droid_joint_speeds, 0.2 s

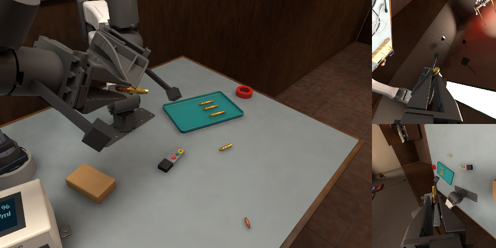R joints 52 1 89 34 54 -108, 298 115 308, -5 89 -46, -4 -46 -89, 18. L joints 24 -64 154 -10 62 -54, 286 144 295, 60 -79 15, 33 41 85, 9. Camera 584 -111 527, -46 64 -62, 79 62 5

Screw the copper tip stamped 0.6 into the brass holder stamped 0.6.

[0.00, 0.00, 0.04, 0.06, -0.02, -0.75, 0.75, 0.00, 0.00, 0.00, 0.00, 0.00, 0.00, 0.94]
